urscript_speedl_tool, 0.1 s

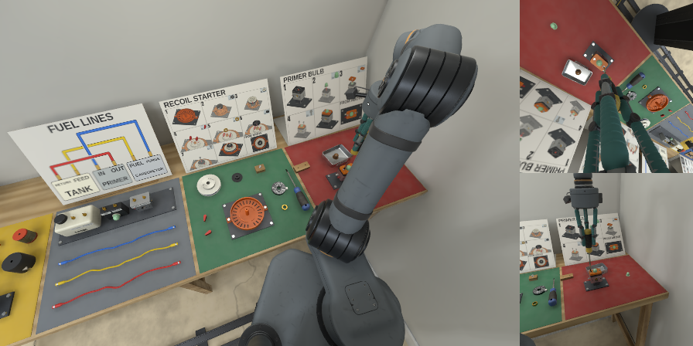R 329 535 459, -1 100 0, 23 0 -97, 31. Camera 772, 0 84 54, 100 0 0

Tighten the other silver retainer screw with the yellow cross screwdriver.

speedl(in_tool([-0.004, 0.005, 0.000, -0.07, -0.02, 2.29]), a=5)
rq_move(225)
